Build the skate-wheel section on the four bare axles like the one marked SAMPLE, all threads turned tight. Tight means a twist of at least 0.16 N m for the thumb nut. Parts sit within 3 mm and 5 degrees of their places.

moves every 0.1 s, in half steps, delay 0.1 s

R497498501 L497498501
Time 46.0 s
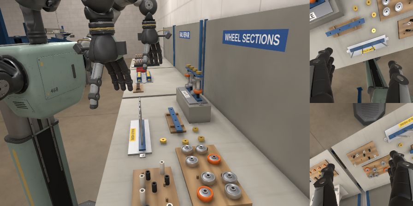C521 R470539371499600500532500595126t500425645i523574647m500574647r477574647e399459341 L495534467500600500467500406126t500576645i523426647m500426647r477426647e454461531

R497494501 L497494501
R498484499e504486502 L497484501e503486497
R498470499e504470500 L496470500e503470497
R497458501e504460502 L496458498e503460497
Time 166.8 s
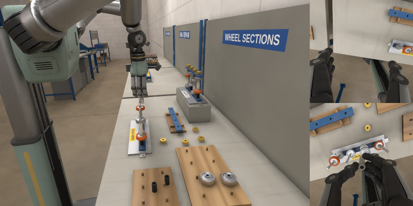C521 R481566459500600500487500401012t500486645i523511646m500516646r477513646e487463394 L470547557500600500517500401126t500576645i523426647m500426647r477426647e408457593

R474498552502496501500m500498500
R484500528
R493500506
Rt500501499
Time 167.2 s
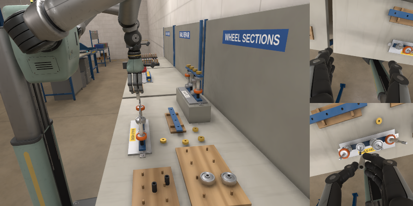C521 R477566469500600500490500401013t500485646i523512646m500516647r477514646e488464402 L470547557500600500517500401126t500576645i523426647m500426647r477426647e408457593

hold
hold
hold
Rr500500501
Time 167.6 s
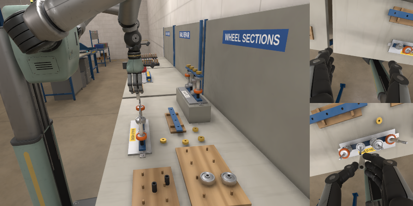C521 R477566469500600500490500401013t500485645i523512646m500515647r477514646e488464402 L470547557500600500517500401126t500576645i523426647m500426647r477426647e408457593

R500498496
hold
hold
hold
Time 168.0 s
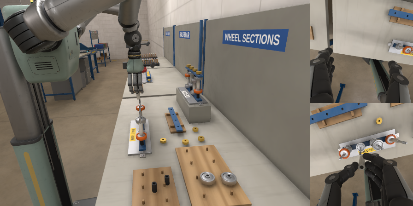C521 R477566469500600500490500401013t500485645i523512646m500515647r477514647e488464401 L470547557500600500517500401126t500576645i523426647m500426647r477426647e408457593

hold
R501516503503500499500
R504530506506500500500
R504528502
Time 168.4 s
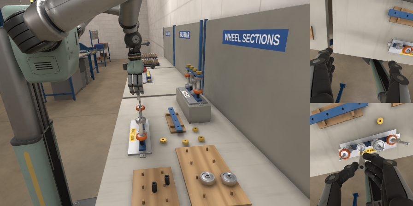C521 R478569470500600502490502401013t500485645i523512646m500515647r477514647e489467401 L470547557500600500517500401126t500576645i523426647m500426647r477426647e408457593

R503518499
R499518497
R496526498
R496544498498500499500
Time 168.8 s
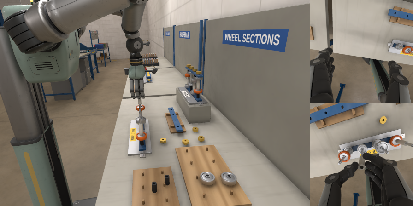C521 R478574470499600503490503401013t500485645i523512646m500515647r477514647e490470402 L470547557500600500517500401126t500576645i523426647m500426647r477426647e408457593

R499560497496500498500
R499566497496500498500e509538532
R499564497
R498552499
